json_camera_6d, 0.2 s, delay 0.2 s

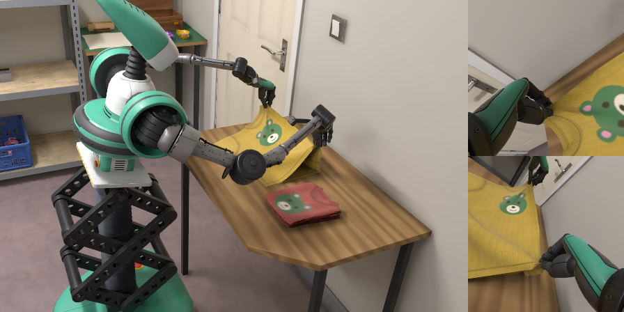R 304 -43 1874, 11 78 62, 6 -63 78, 0, tips 13 45 123, 21 50 126, 2 50 127, -12 47 122, -28 49 109. L 141 -216 2156, 9 82 57, -90 31 -31, 0, tips 15 -36 125, 22 -51 126, 4 -52 126, -12 -47 122, -28 -49 109. Base. Camera 1799, 5 -86 -51
{"right": {"position": [0.304, -0.043, 1.874], "rotation": [-0.992, 0.045, 0.116, 0.062, -0.627, 0.777], "gripper": 0.000, "thumb": [0.013, 0.045, 0.123], "index": [0.021, 0.050, 0.126], "middle": [0.002, 0.050, 0.127], "ring": [-0.012, 0.047, 0.122], "little": [-0.028, 0.049, 0.109]}, "left": {"position": [0.141, -0.216, 2.156], "rotation": [0.429, 0.487, -0.761, -0.899, 0.313, -0.306], "gripper": 0.000, "thumb": [0.015, -0.036, 0.125], "index": [0.022, -0.051, 0.126], "middle": [0.004, -0.052, 0.126], "ring": [-0.012, -0.047, 0.122], "little": [-0.028, -0.049, 0.109]}, "base": [0.000, 0.000, 0.000]}

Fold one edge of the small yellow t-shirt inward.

{"right": {"position": [0.318, -0.074, 1.862], "rotation": [-0.985, 0.087, 0.146, 0.054, -0.654, 0.754], "gripper": 0.000, "thumb": [0.021, 0.086, 0.097], "index": [0.018, 0.026, 0.112], "middle": [0.005, 0.034, 0.118], "ring": [-0.012, 0.048, 0.122], "little": [-0.028, 0.050, 0.109]}, "left": {"position": [0.154, -0.248, 2.144], "rotation": [0.429, 0.492, -0.758, -0.892, 0.364, -0.268], "gripper": 0.000, "thumb": [0.022, -0.083, 0.098], "index": [0.018, -0.024, 0.112], "middle": [0.005, -0.037, 0.118], "ring": [-0.012, -0.047, 0.122], "little": [-0.028, -0.049, 0.109]}, "base": [0.000, 0.000, 0.000]}
